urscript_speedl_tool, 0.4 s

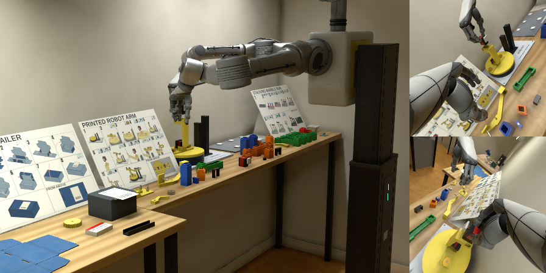R -110 332 2369, 1 100 0, -59 0 -81, 14, tips 16 35 134, 25 65 136, 7 65 135, -11 46 61. L -90 352 2112, 0 100 0, 50 0 -87, 68, tips 12 -9 134, 26 -93 135, 7 -93 136, -11 -43 71. Base. Camera 604, 0 20 98, 100 0 0

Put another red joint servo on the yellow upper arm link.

speedl(in_tool([-0.004, 0.000, 0.028, 0.00, 0.00, 0.00]), a=5) # right
rq_move(255) # right
set_thumb([0.000, 0.000, 0.000]) # right
set_index([0.000, 0.000, 0.000]) # right
set_middle([0.000, 0.000, 0.000]) # right
set_ring([0.000, 0.000, 0.000]) # right
speedl(in_tool([0.001, 0.000, -0.001, 0.00, 0.00, 0.00]), a=5) # left
rq_move(87) # left
set_thumb([0.000, 0.000, 0.000]) # left
set_index([0.000, 0.000, 0.000]) # left
set_middle([0.000, 0.000, 0.000]) # left
set_ring([0.000, 0.000, 0.000]) # left
set_base([0.000, 0.000, 0.000])
